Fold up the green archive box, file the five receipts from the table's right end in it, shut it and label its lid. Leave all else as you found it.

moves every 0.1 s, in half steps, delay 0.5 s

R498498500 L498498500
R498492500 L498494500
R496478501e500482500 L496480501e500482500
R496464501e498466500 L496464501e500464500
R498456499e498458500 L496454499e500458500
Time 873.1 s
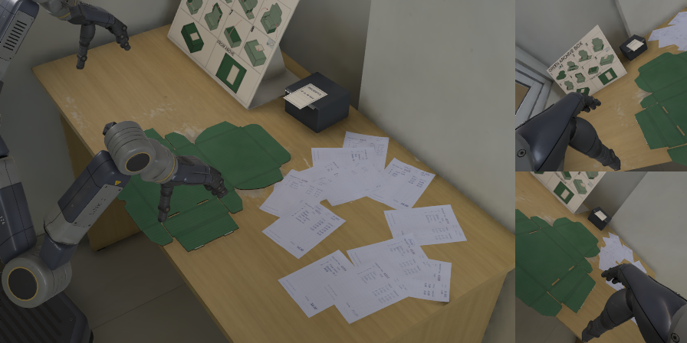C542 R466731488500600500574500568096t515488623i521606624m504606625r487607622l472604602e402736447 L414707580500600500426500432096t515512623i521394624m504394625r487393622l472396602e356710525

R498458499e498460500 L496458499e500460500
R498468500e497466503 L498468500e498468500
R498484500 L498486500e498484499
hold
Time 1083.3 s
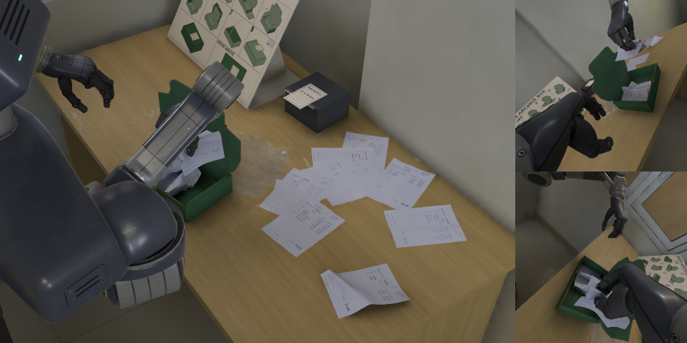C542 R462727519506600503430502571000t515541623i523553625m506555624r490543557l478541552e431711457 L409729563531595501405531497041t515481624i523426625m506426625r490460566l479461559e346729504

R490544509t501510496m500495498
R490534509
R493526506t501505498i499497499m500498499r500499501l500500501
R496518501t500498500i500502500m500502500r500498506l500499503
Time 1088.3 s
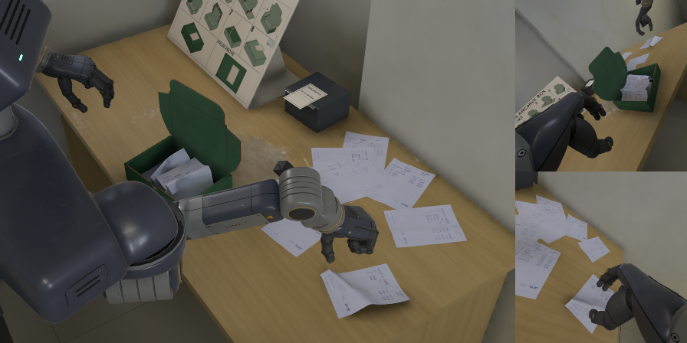C542 R542739460499600500592501540044t515518624i523576625m507576625r490540566l479539559e450718458 L409729563531595501405531497041t515481624i523426625m506426625r490460566l479461559e346729504

R501520498
R502544500
R500570500
R500584498e478532468
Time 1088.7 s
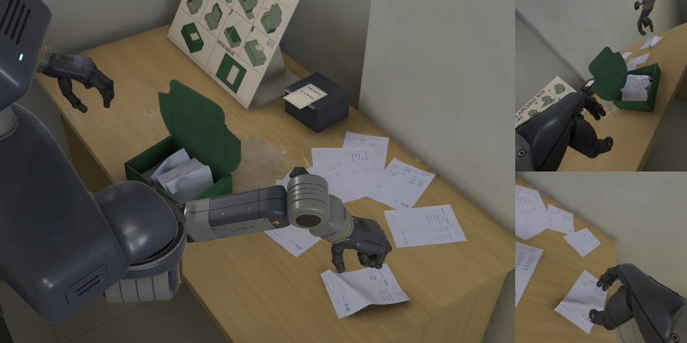C542 R544741458500600500594500533044t515518624i523576625m507576625r490540566l479539559e450719457 L409729563531595501405531497041t515481624i523426625m506426625r490460566l479461559e347729504

R500562498e485520479
R500530498e493510487
R500514498
R500510498
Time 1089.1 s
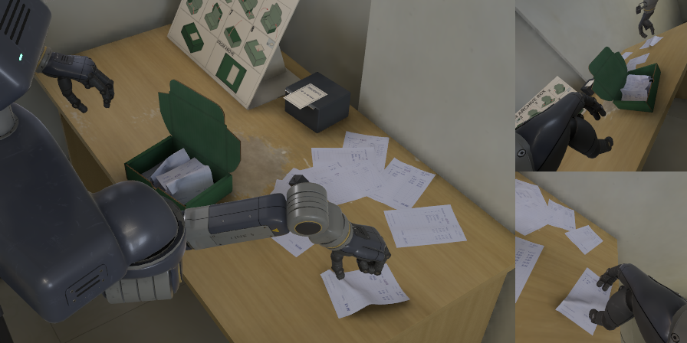C542 R544750458500600500594500533044t515518624i523576625m507576625r490540566l479539559e448723453 L409729563531595501405531497041t515481624i523426625m506426625r490460566l479461559e347729504

hold
hold
Rt501503500m500499500
Rt501509499i500497500m500497499r500500499l500500499
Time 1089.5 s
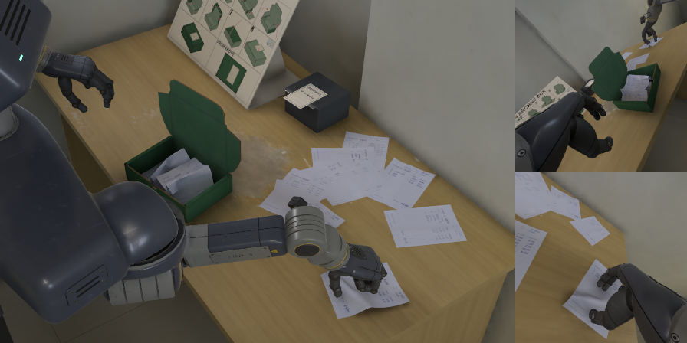C542 R544759458500600500594500533044t515517624i523576625m507576625r490540566l479539559e446726449 L409729563531595501405531497041t515481624i523426625m506426625r490460566l479461559e346729504

Rt501515498i500494500m500494499r500500497l500500497
Rt502516498m500494499
Rt501511498i500494499m500494499r500500497
R500506498500500502500t501508498i500493499m500494499r500500497l501501498
Rt500502500i500495500m500496500l501501498
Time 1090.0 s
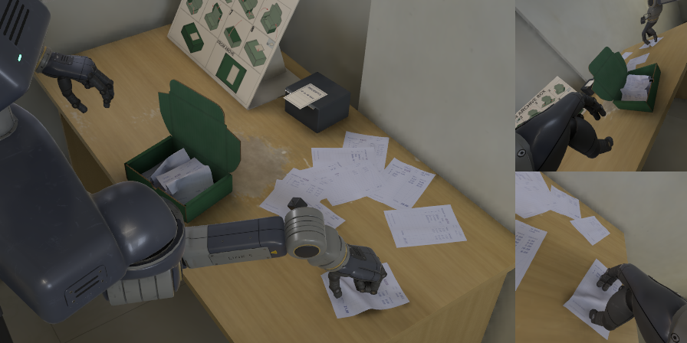C542 R544760458500600500594500533039t515520624i523575625m507574624r490540565l479539559e446726449 L409729563531595501405531497041t515481624i523426625m506426625r490460566l479461559e347729504

Rt499498501m500499501r500500497l501501498
Rm500500501r500500497l500500498
R497504497r500501498l500500498
Rt500500501i500498500m500499500
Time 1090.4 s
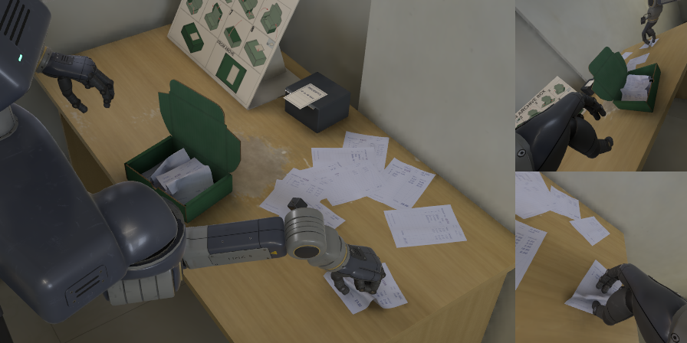C542 R544760458500600501594499533020t516534622i523570624m507568623r490540562l479540556e446726449 L409729563531595501405531497041t515481624i523426625m506426625r490460566l479461559e346729504

Rt500506499i500496499m500497499r499502499
Rt501509498i500494499m499495499l500501499
R500502498t501509497i499494499m499495499r499501499
Rm500496499r500501498l500501499
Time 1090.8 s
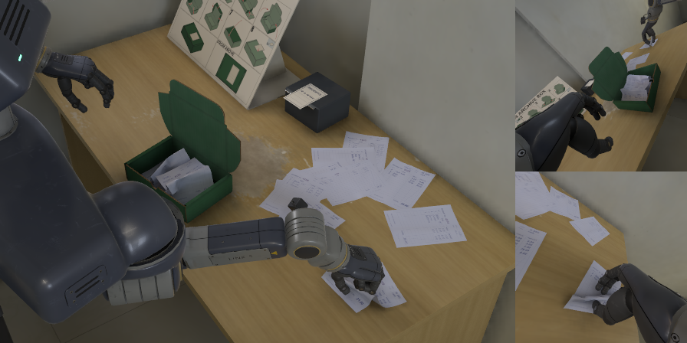C542 R544760458500600501594499533020t516532623i523568625m507566624r491541558l479540553e446726449 L409729563531595501405531497041t515481624i523426625m506426625r490460566l479461559e346729504

Rt500504499i500497500
R499500496i500497500m500497500l500500499
hold
Rt500503499i500497499m500497499
Rt500504499i500497499m500497499
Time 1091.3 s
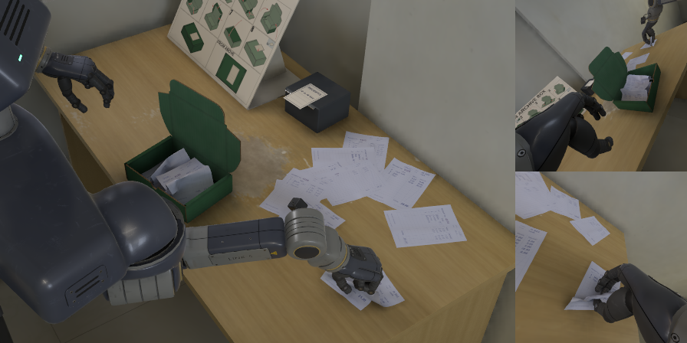C542 R544760458500600501594500533007t516540621i523562624m506562623r490542557l478541552e446726449 L409729563531595501405531497041t515481624i523426625m506426625r490460566l479461559e346729504

Rm500497499
hold
Ri500498500m500498500
Rt500503500
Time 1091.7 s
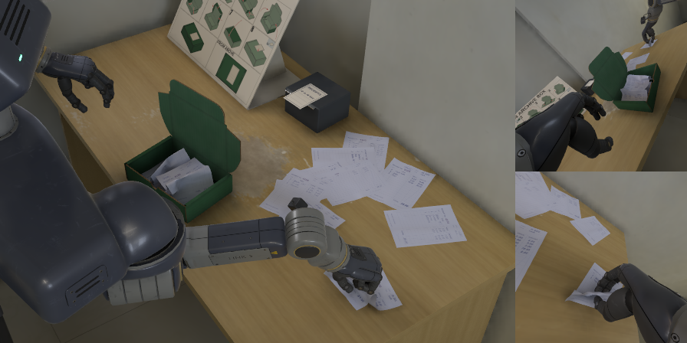C542 R544760458500600500594500533003t517542621i523560624m506560624r490543556l478542551e446726449 L409729563531595501405531497041t515481624i523426625m506426625r490460566l479461559e346729504

R500496498
R500492498i500498499m500497499
R501488498t500504499i499497499
R501480498i499496499m500496499
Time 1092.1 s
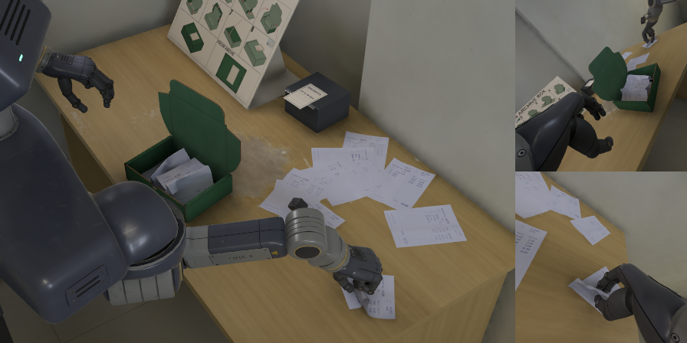C542 R544760458500600500594500533000t517544620i523558623m506558623r490543556l478542551e446726449 L409729563531595501405531497041t515481624i523426625m506426625r490460566l479461559e346729504

R500460498
R500438498t500505498
R500418498e521464536
R501408496i500495499e527456543
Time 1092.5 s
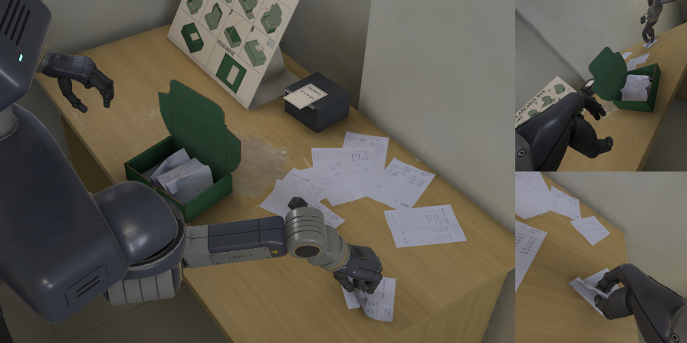C542 R544759458500600500594500533000t517544621i523558624m506557623r490543556l478542551e446726450 L409729563531595501405531497041t515481624i523426625m506426625r490460566l479461559e346729504

R501420496e525460537
R501440496
R501466498m499496499
R500490498
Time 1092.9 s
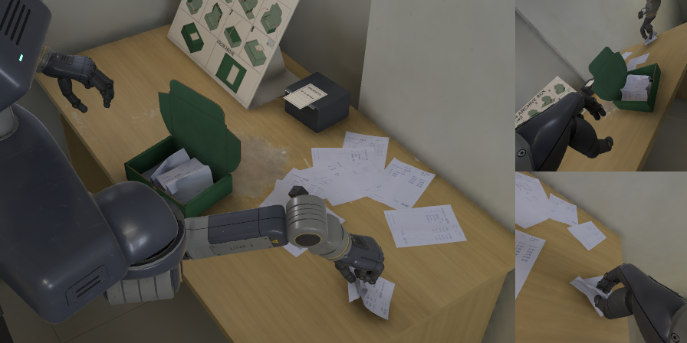C542 R544748458500600500594500533000t517544622i523558624m506556624r490543556l478542551e449721455 L409729563531595501405531497041t515481624i523426625m506426625r490460566l479461559e346729504

hold
Rt500507498
hold
hold
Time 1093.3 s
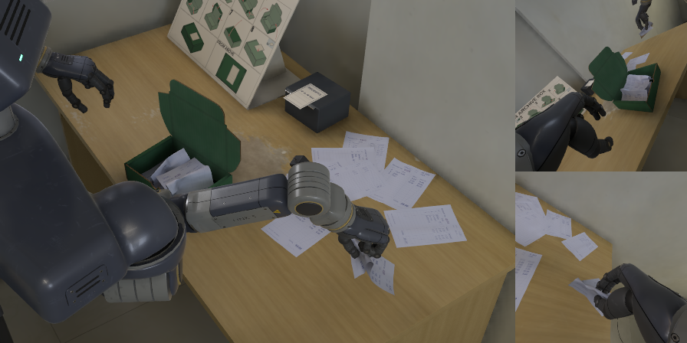C542 R544732458500600500594500533000t517543622i523557624m506556624r490543556l478542551e454714461 L409729563531595501405531497041t515481624i523426625m506426625r490460566l479461559e346729504

Ri499495498m500496498 L516500488503510503500t500504500i500495500m500495500
L533500476506520507500t500511500i500489500m500489500
L550502461511532510500t500510500
L563504452513540513500e510484533
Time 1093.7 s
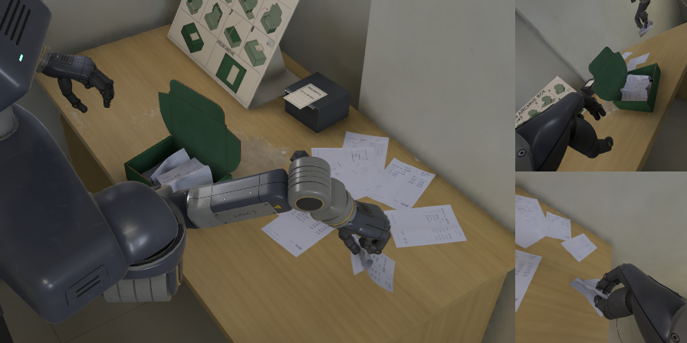C542 R544732458500600500594500533000t517543622i524557625m506556624r490543556l478542551e454714461 L409729563531595501405531497041t515481624i523426625m506426625r490460566l479461559e346729504

L568504449513544513500e514478542
L568504449513546513500
L568506449513546513500
L568506447513544513500
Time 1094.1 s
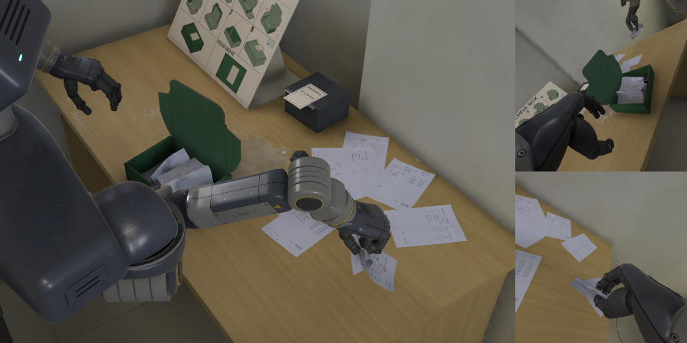C542 R544732458500600500594500533000t517544622i523557625m506556624r490543556l478542551e454714461 L415729558527596501404527512058t515489624i523417626m506417625r490460566l479461559e348728507

L568504447513544513500
L568504449513544513500e549468552
L570512449511538512500e554470547
L570522450508532508500
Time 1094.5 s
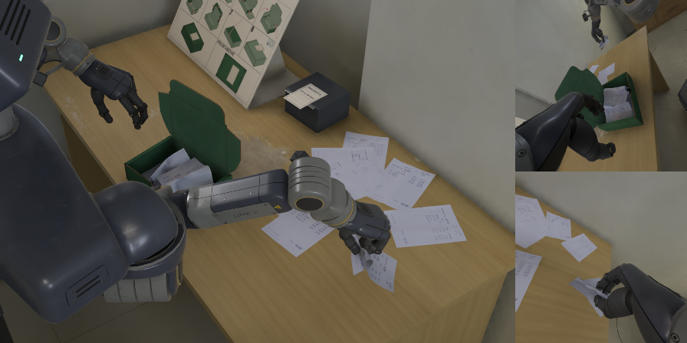C542 R544732458500600500594500533000t517544622i523557625m506556624r490543556l478542551e454714461 L430731548517599503412513546062t515492624i523415625m506415625r490460566l479461559e353723517

L567548464505518505500
L558568476
L534564488
L511548495
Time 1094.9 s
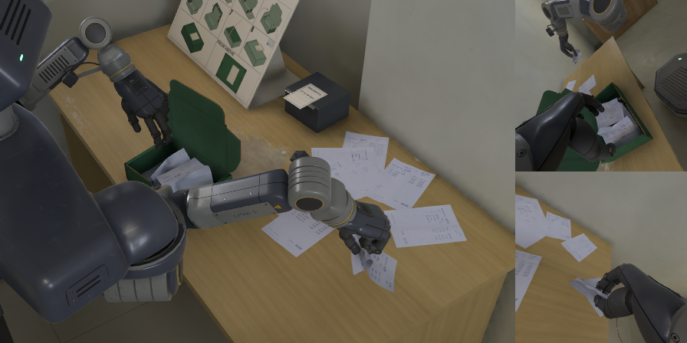C542 R544732458500600500594500533000t517544622i523557625m506556624r490543556l478542551e454714461 L445733537508599509431499573062t515492624i523415625m506415625r490460566l479461559e364717528

L500538498
L498534499e493510489
L500532498
L498528500
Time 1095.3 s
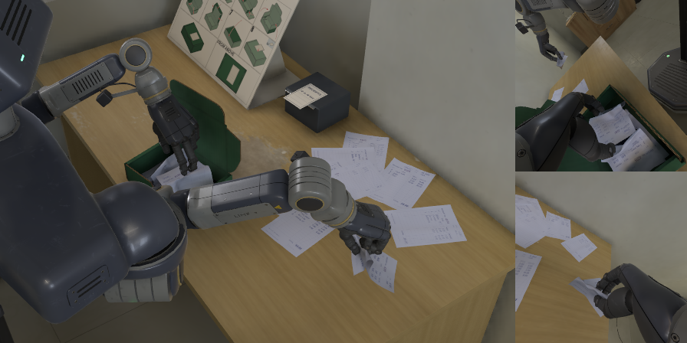C542 R544732458500600500594500533000t517544622i523557625m506556624r490543556l478542551e454714461 L457746532506599510438496578062t515492624i523415625m506415625r490460566l479461559e372720528

L500526498
L500522498
L500514498
L500506498
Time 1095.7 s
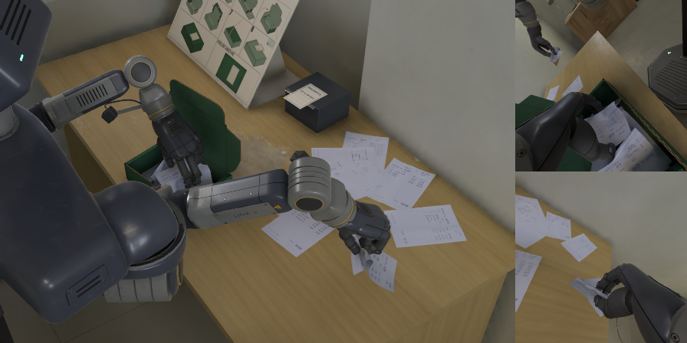C542 R544732458500600500594500533000t517544622i523557625m506556624r490543556l478542551e454714461 L457754531507599510437496578062t515492624i523415625m506415625r490460566l479461559e371723525

hold
L500506500
hold
L500504498i501500500
